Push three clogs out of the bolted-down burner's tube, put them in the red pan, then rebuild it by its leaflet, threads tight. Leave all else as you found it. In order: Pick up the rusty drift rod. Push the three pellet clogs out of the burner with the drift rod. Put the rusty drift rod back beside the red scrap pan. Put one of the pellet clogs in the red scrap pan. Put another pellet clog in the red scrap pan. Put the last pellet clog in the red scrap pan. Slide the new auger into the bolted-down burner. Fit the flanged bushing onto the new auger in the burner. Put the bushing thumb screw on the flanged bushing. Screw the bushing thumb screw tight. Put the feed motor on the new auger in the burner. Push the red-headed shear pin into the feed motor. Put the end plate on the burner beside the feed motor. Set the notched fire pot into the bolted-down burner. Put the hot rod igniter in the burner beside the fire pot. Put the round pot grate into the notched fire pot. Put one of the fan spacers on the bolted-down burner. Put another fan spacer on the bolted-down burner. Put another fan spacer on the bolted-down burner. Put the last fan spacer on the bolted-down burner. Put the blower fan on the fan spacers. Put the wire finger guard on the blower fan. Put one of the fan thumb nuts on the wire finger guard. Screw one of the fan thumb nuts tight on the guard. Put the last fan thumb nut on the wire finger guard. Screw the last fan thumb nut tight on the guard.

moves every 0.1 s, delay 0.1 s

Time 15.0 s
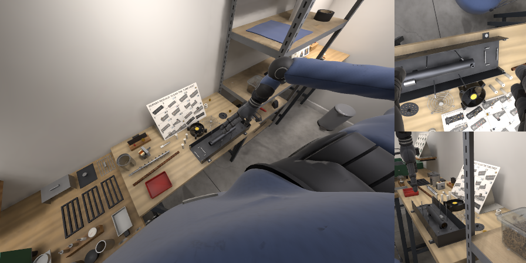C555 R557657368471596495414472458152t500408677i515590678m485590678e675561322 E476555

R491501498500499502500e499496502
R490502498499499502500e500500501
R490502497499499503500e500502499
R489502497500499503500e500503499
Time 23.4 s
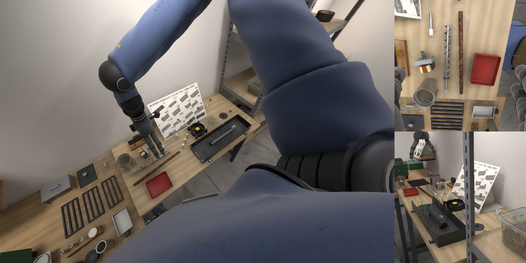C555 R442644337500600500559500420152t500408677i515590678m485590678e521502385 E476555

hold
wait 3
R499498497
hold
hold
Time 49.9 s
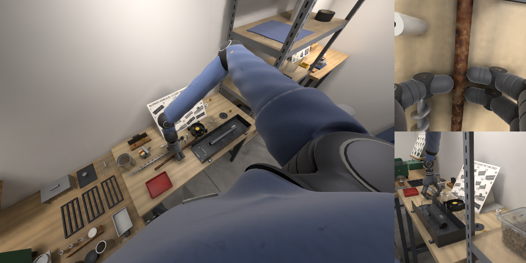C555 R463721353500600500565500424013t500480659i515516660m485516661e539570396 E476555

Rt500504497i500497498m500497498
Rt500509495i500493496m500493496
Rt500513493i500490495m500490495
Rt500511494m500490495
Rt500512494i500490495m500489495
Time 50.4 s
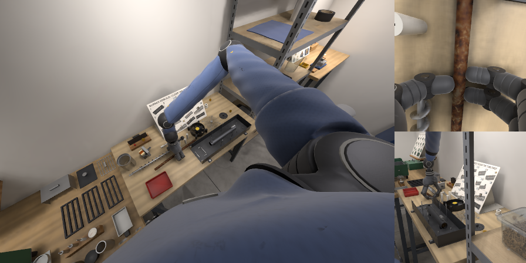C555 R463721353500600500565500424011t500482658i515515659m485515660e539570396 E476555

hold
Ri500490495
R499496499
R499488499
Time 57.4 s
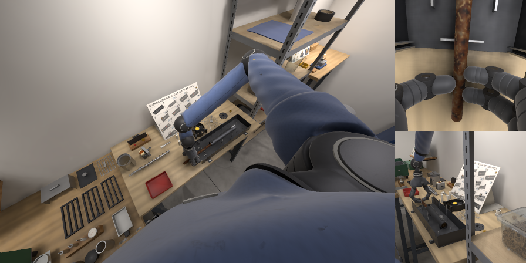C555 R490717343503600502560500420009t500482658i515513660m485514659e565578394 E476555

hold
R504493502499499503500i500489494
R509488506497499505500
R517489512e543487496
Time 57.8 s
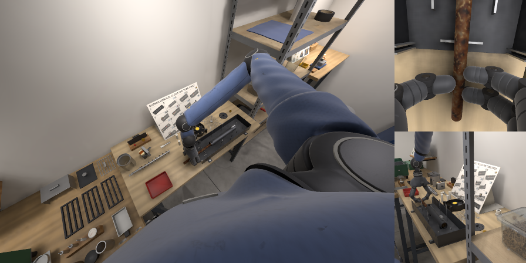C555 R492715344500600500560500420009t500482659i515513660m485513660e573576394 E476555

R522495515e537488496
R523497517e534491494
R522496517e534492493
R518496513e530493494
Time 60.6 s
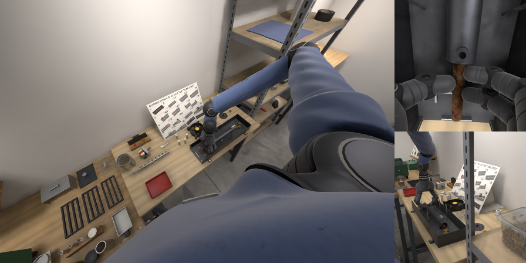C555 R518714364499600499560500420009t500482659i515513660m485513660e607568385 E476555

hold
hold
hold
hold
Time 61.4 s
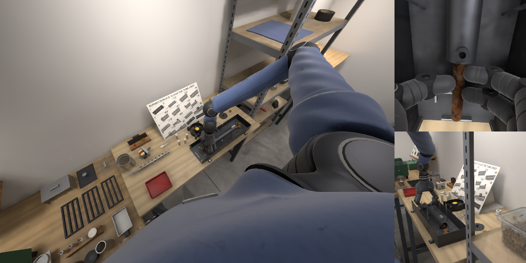C555 R518714364499600499560500420009t500482659i515513660m485513660e607568385 E476555

R490497491e491500504
R479497483e479504508
R467497474e465508512
R459497469e456510514
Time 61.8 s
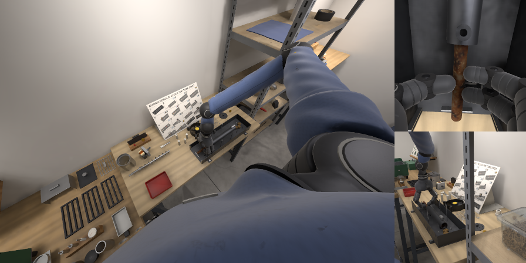C555 R510714358499600499560500420009t500482659i515513660m485513660e597570388 E476555

R456497466e449513513
R456497465e448514511
R456497465e446513509
R456498466e444513506
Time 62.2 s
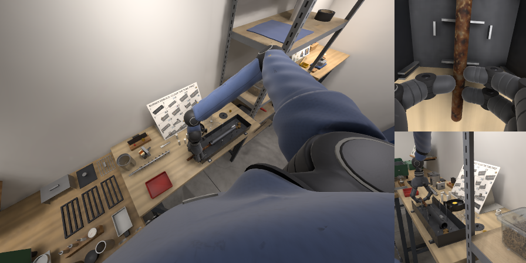C555 R492713344499600499560500420009t500482659i515513661m485513660e574575393 E476555

R455498466e444513504
R457498466e443511501
R462500470
R470504476501500498500
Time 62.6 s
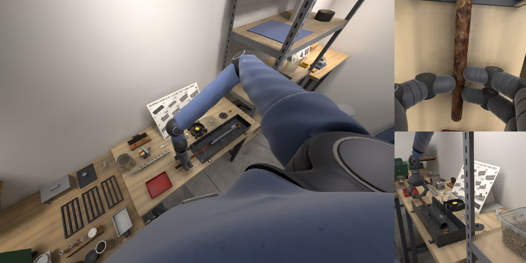C555 R475714331499600499560500420009t500482659i515513661m485513660e549581394 E476555

R483509486502500497500
R494511494503499496500
R500507498
R500503499501500499500t500510494i500491495m500492496
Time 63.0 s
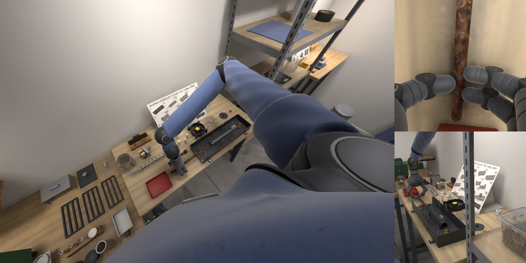C555 R471719328504600502561499420009t500482659i515513660m485513660e538585393 E476555

Rt500503499i500497499m500497499
Rt500499500i500501500m500501500
Rt500498500i500502500m500502500
Rt500496500i500504500m500504500
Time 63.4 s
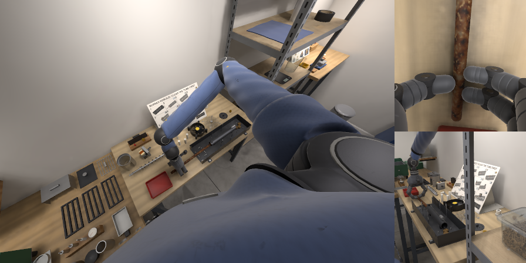C555 R470719328504600503560500420011t500481659i515514660m485514660e536585393 E476555

Rt500496500i500505500m500505500
Rt500494500i500508500m500507500
Rt500497500i500506500
Rt500499500
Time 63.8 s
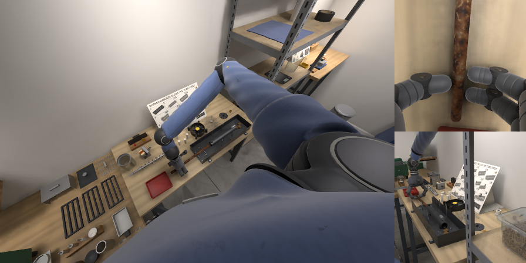C555 R470719328504600503560500420023t500475659i515521660m485520660e536585392 E476555

Ri500501500
Rt500501500
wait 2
R502491501m500501500
R507484504
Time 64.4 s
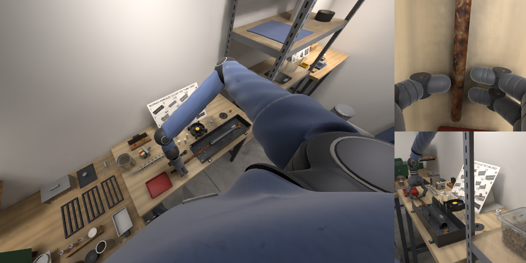C555 R471718328504600503560500420023t500476659i515522660m485522660e537584393 E476555

R516487511
R525495518e535488505
R529498521e542488505
R529498522e545490503
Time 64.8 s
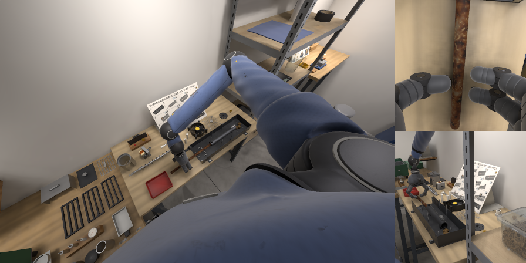C555 R480715335504600503560500420024t500476659i515522660m485523660e549579395 E476555

R529499522e544491501
R527500520e541491500
R521504515
R513507509501500500500
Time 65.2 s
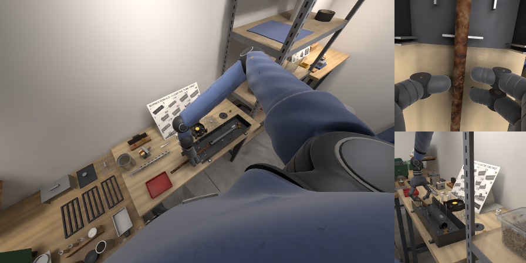C555 R491715344504600503560500420024t500476659i515522660m485523660e564576395 E476555

R506506504
hold
hold
Rt500504500i500495500m500495500
Rt500505500
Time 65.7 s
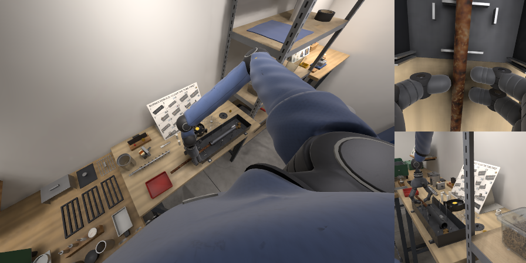C555 R493717345504600503560500420024t500476659i515522660m485523660e567577394 E476555

Rt500505500i500495500m500495500
Rt500504500i500495500m500495500
Rt500498500i500495500m500495500
Ri500495500m500495500
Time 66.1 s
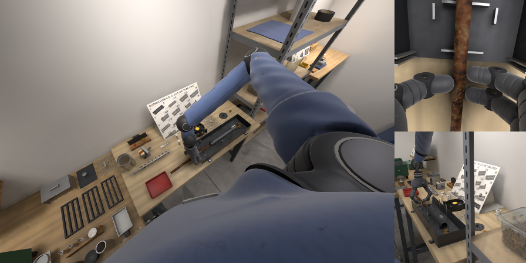C555 R493717345504600503560500420013t500481659i515516660m485517660e567577394 E476555

Ri500500499m500495499
Rt500504499i500498499m500499499
R499499499t500509496i500494497m500495497
Rt500514493i500490495m500492495
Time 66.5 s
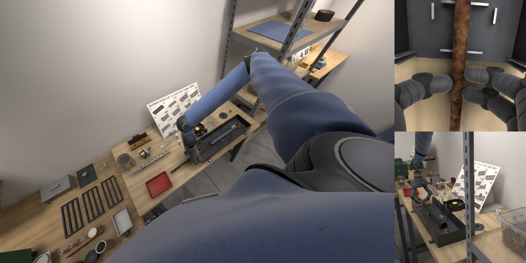C555 R493717345504600503560500420012t500479659i515514660m485514660e567577394 E476555

Rm500491495
Rt500510495i500491496
hold
Rt500510495i500490496m500491496
Rt500511494i500490495
R499498498
R498495497498500502500t500512494m500490495
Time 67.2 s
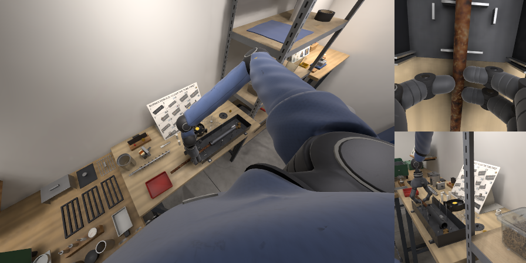C555 R493717345504600503560500420009t500482659i515513660m485513660e566577394 E476555

R496490496497500504500t500513493i500489494m500489494
R494487494497500504500
R491487492497500504500t500514492i500488494m500488494
R488488490498500503500
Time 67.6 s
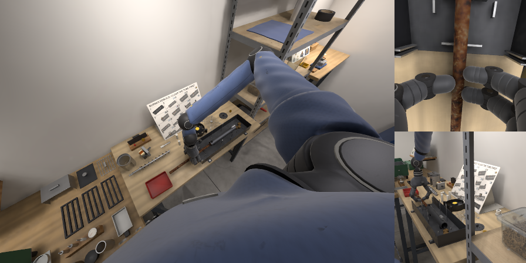C555 R491714343499600499560500420009t500482659i515513660m485513660e571576394 E476555

R487490489
R486492489
R487494490
hold
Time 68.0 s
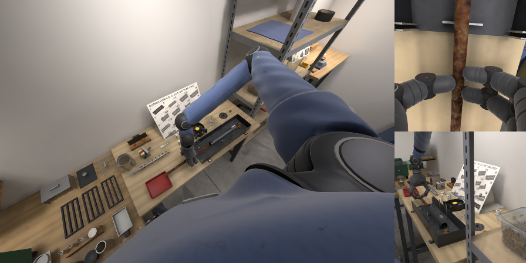C555 R485711339497600498560500420008t500482660i515513661m485513661e566576394 E476555

R498497497499500501500
hold
R500497499500500500500
hold
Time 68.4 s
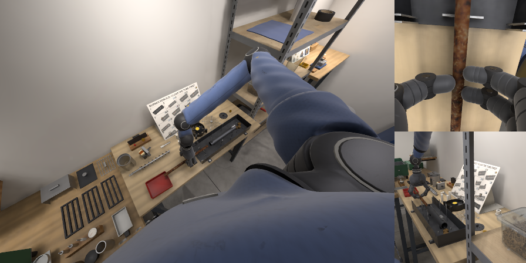C555 R484711338497600497560500420008t500482660i515513661m485513661e567576394 E476555

hold
hold
hold
R498487500e500490501
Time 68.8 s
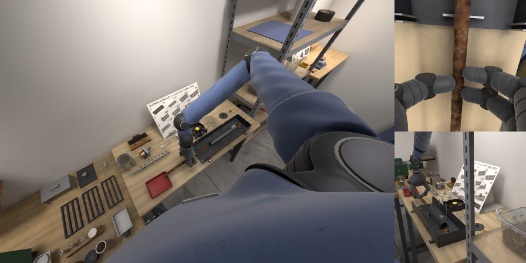C555 R484711338497600497560500420008t500482660i515513661m485513661e567576394 E476555

R494478503e498482503
R480476511501499500500
R468480519501497499500
R460481525501496498500
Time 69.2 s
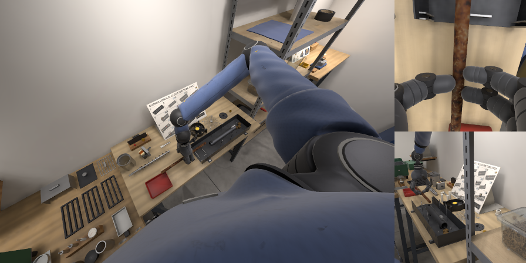C555 R477703343497600498562500421008t500482660i515513661m485513661e560569396 E476555

R459485526501496498500
R468500521e475497500
R479517513501499500500e483510498
R491528504e491519497
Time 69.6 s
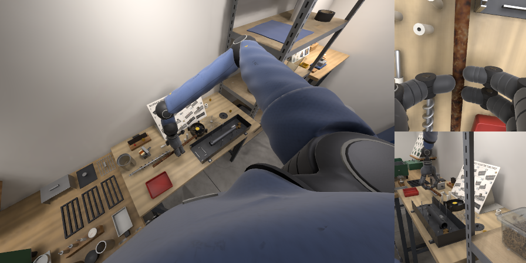C555 R464705353500600499565499424008t500482660i515512661m485513661e549568396 E476555

R498530500e497523496
R500527499e500522496
R501520499e500515497
R500510498
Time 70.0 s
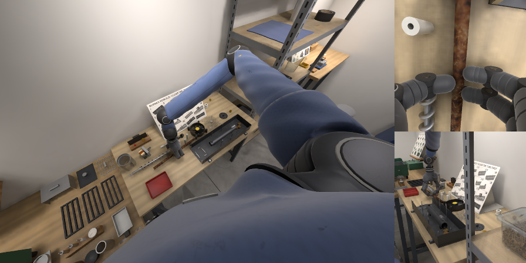C555 R463717353500600499565499424008t500482660i515513661m485513661e547576395 E476555

hold
hold
hold
hold
R500499499
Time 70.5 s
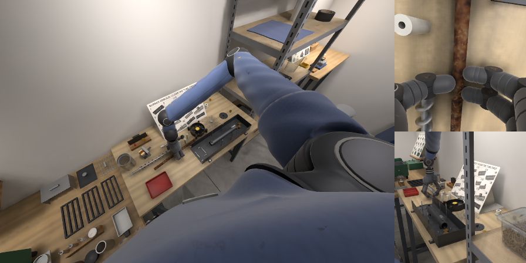C555 R463718353499600499565500424008t500482660i515513661m485513661e547577395 E476555

R500501499
R500502498501499500500
R499502498
R499502498
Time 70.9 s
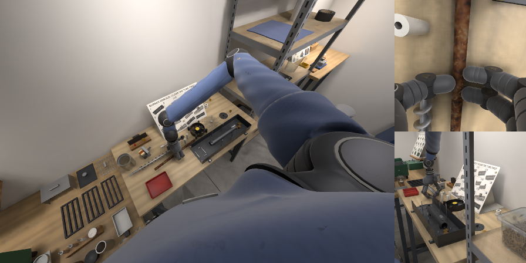C555 R463719353499600500566501424008t500482660i515513661m485513661e547578395 E476555

R500497499
hold
hold
R499497498
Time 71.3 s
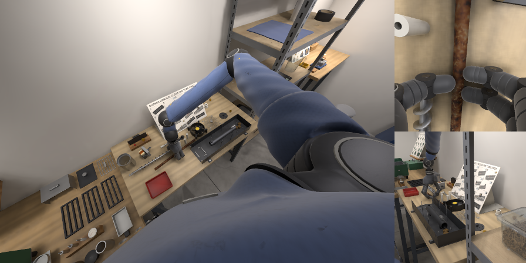C555 R463719353499600500566501424008t500482660i515513661m485513661e547578395 E476555

hold
hold
R500499499t500509495i500492496m500493496
Rt500502499i500499499m500499499
Rt500499500i500501500m500501500
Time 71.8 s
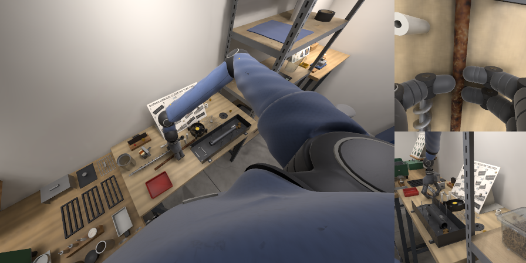C555 R463719353499600500566501424008t500482660i515513661m485513661e547578395 E476555

Rt500497500i500503500m500503500
Rt500496500i500504500m500504500
Rt500494500i500508500m500508500
Rt500494499i500508499m500508499
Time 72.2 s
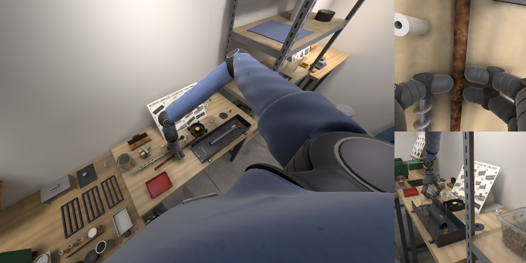C555 R463719353499600500566501424017t500478660i515517661m485517661e547578395 E476555

Rt500498499
Rt500501499
Ri500501500m500501500
hold
hold
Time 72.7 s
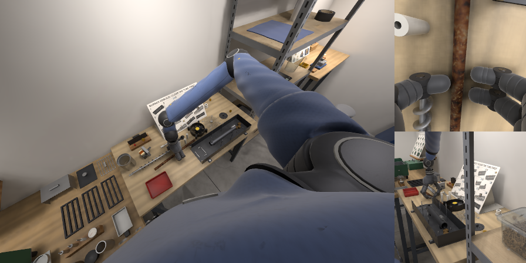C555 R463719353499600500566501424024t500476659i515522660m485522660e547578395 E476555

hold
R499488499500501500500
R499479501500505500500t500496500i500504500m500504500
R498477508502515500500t500492500i500508500m500508500
R497482513503526500500t500492500
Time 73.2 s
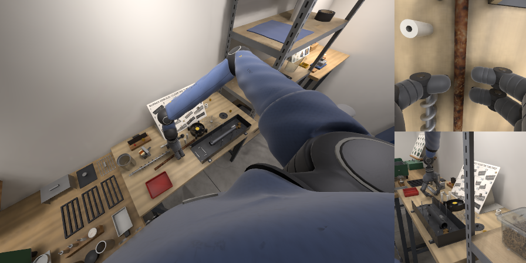C555 R463713355499600501557502418030t500473659i515525660m485525660e549575395 E476555

R496486515504531501500e505496501
R496488516504533501500
R498488514504533500500
R500488510504532500500
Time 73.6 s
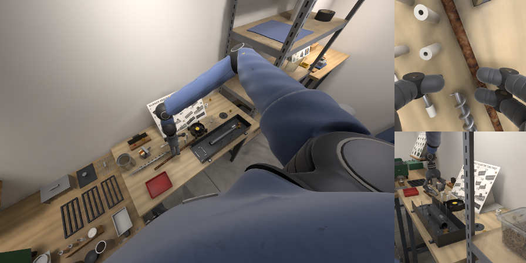C555 R462707362499600507513507401040t500468659i515530660m485530660e550573396 E476555

R504489506504532499500
R507489502504533498500e493494501
R509489498505533498500e483479503
R511488495505532498500e481478502
